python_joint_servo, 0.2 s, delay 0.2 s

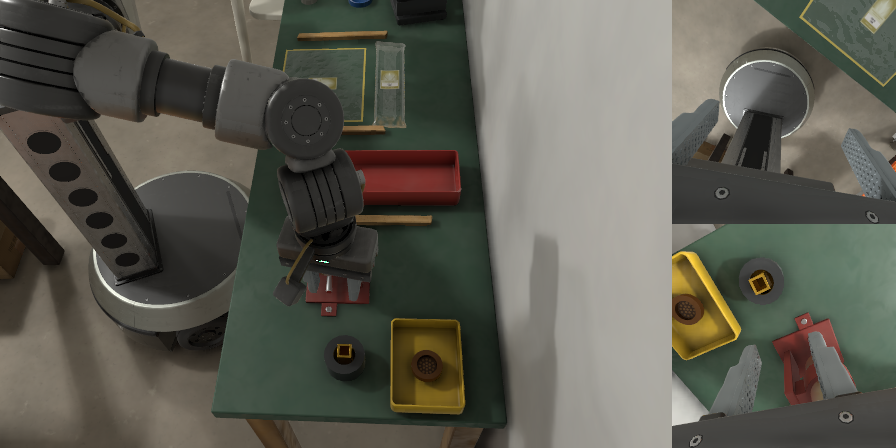R joints -2 127 -27 90 -61 38 -146, 308 -705 944, 0 1 -100, -84 55 1, 44. L joints 137 -1 -87 114 -68 42 -145, 315 -28 1032, 0 0 -100, 0 -100 0, 110. Torso joints 580. Base. Camera 239 -1069 1618, 13 56 -82, 94 -32 -7
right.servo_j([-0.030, 2.225, -0.474, 1.562, -1.071, 0.670, -2.554])
right.gripper.move(0.044)
left.servo_j([2.383, -0.012, -1.522, 1.997, -1.186, 0.737, -2.531])
left.gripper.move(0.110)
torso.move(0.580)
base.move(0.000, 0.000, 0.000)

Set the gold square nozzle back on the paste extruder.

right.servo_j([-0.132, 2.091, -0.553, 1.446, -0.924, 0.595, -2.773])
